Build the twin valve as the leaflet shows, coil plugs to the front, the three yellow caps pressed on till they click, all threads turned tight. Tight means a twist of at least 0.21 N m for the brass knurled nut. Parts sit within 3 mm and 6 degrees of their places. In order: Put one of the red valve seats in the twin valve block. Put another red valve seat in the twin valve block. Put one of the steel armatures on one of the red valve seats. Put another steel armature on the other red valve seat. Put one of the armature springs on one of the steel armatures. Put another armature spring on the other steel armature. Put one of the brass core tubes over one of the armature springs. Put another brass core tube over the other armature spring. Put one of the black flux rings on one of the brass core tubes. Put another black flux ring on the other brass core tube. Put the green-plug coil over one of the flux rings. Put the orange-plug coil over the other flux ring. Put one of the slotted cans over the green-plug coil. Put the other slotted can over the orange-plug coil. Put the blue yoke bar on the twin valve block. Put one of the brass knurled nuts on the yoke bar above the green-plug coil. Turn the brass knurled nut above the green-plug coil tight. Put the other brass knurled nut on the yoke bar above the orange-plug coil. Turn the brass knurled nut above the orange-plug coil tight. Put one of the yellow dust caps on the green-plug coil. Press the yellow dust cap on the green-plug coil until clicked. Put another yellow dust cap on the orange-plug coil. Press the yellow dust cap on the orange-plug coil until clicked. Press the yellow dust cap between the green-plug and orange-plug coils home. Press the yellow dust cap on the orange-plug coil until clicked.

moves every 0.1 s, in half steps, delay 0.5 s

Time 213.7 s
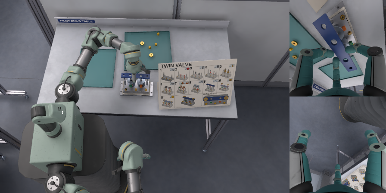C563 R481814316500600500493500600142t500418647i571541647m429541647e482770247 L479827450500600506496506400026t500529633i512488630m489488630e425788486

hold
hold
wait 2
L499494498
hold
hold
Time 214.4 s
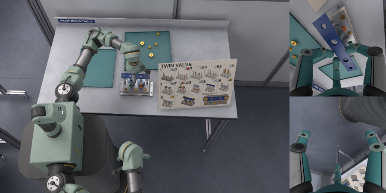C563 R481814316500600500493500600142t500418647i571541647m429541647e482770247 L479827450500600506497506400026t500529633i512488630m489488630e425788486

L499496496
L499496496
hold
L497502497t500487493i496510495m503510495
L497514497500500496500
L494522496
Re501502502 L496522495t500488494i495508494m505508495e496522501
L497518497
L497512499
L497512499
L497516499
